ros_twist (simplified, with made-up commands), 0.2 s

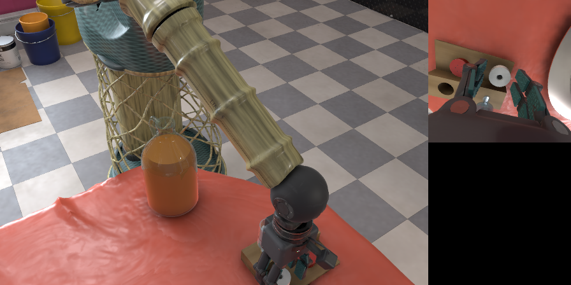R 959 -155 49, -1 0 -100, 3 -100 0, 60. Base. Camera 1236 -464 723, -65 38 -65, 50 86 0

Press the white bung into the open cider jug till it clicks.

twist: {linear: {x: 0.001, y: 0.000, z: -0.005}, angular: {x: 0.00, y: 0.00, z: 0.00}}
gripper: {position: 0.027}
cmd_vel: {linear: {x: 0.000, y: 0.000}, angular: {z: 0.00}}
